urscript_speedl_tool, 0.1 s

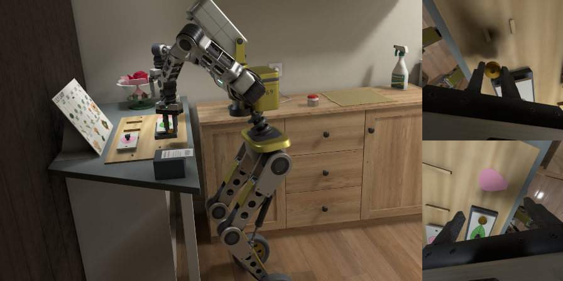R -270 485 2106, 0 100 0, 82 0 58, 110. L -215 577 1775, 0 100 0, -90 0 43, 29. Base. Camera 645, -2 34 94, 100 7 0

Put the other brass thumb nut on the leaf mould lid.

speedl(in_tool([0.000, 0.000, 0.000, 0.00, 0.00, 0.00]), a=5) # right
rq_move(0) # right
speedl(in_tool([-0.105, 0.104, -0.089, -0.01, 0.01, -1.54]), a=5) # left
rq_move(255) # left
set_base([0.000, 0.000, 0.00])
